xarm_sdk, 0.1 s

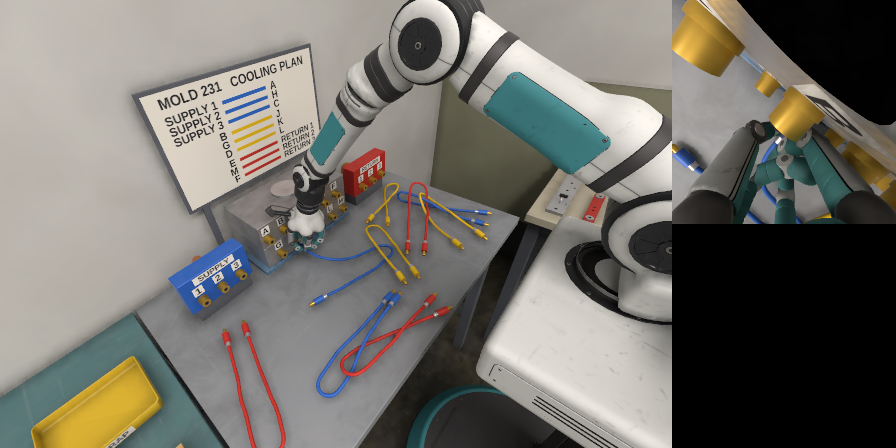R 703 75 56, 21 10 -97, -21 -97 -15, 13, tips 0 -11 148, -13 4 120, 9 13 149, -6 15 149, 20 7 92. Base. Camera 139 459 678, 57 -53 -63, -73 -68 -9
arm.set_servo_cartesian([702.8, 75.1, 56.2, -171.3, -10.6, -13.8])
arm.set_gripper_position(70)
arm.move_thumb(0.0, -10.5, 147.8)
arm.move_index(-13.5, 4.3, 119.5)
arm.move_middle(9.3, 13.4, 149.3)
arm.move_ring(-6.4, 15.3, 149.0)
arm.move_little(19.8, 7.2, 92.0)
base.move(0.0, 0.0, 0.0)

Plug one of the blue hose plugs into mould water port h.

arm.set_servo_cartesian([699.7, 74.7, 55.4, -171.4, -10.5, -13.9])
arm.set_gripper_position(0)
arm.move_thumb(0.0, 10.5, 133.7)
arm.move_index(-15.2, 4.9, 116.9)
arm.move_middle(-0.4, -2.1, 139.4)
arm.move_ring(1.4, -3.0, 138.5)
arm.move_little(20.2, 6.8, 93.8)
